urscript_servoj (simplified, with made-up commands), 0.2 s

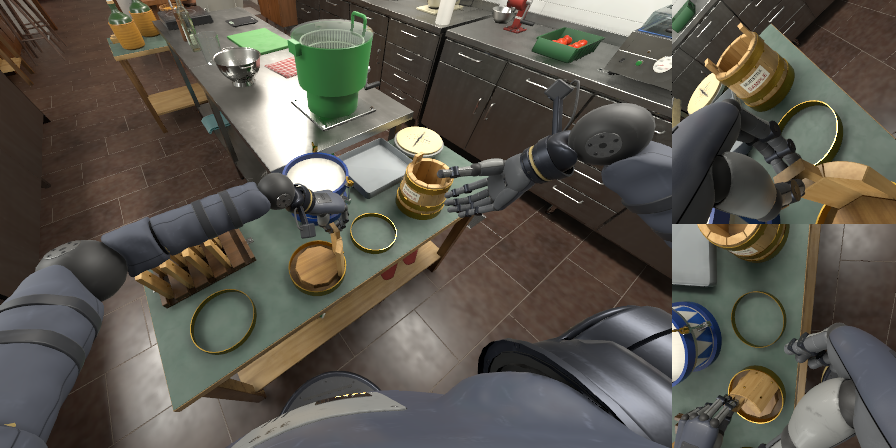R joints -24 71 39 130 -90 80 -48, 414 -320 1176, 40 80 -45, 15 -54 -83, 96, tips 15 -12 123, 21 106 124, 4 106 125, -13 107 122, -28 104 102. L joints 66 16 -85 86 72 -44 -9, 507 -110 987, 4 -10 -99, -24 97 -10, 8, tips 16 -34 125, 24 -57 125, 8 -56 126, -10 -43 56, -22 -41 51. Torso joints 825. Base. Head -14 53. Camera 122 -18 1528, 58 -14 -80, -24 -97 0
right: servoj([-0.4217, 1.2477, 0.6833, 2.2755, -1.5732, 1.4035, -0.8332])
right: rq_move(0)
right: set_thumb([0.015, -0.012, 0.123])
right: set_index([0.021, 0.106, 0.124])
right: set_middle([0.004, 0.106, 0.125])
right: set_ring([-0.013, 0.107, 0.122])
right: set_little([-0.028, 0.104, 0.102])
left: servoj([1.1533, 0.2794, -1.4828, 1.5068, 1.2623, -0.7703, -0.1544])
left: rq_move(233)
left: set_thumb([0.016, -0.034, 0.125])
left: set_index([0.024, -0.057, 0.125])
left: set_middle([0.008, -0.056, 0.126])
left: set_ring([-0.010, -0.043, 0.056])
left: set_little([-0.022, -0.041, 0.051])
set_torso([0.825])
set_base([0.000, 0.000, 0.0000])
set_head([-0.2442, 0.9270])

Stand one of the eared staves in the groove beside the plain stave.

left: servoj([1.1754, 0.2823, -1.4916, 1.5169, 1.2746, -0.7715, -0.1418])
left: rq_move(221)
left: set_thumb([0.016, -0.031, 0.125])
left: set_index([0.024, -0.060, 0.125])
left: set_middle([0.008, -0.059, 0.126])
left: set_ring([-0.011, -0.043, 0.056])
left: set_little([-0.021, -0.041, 0.052])
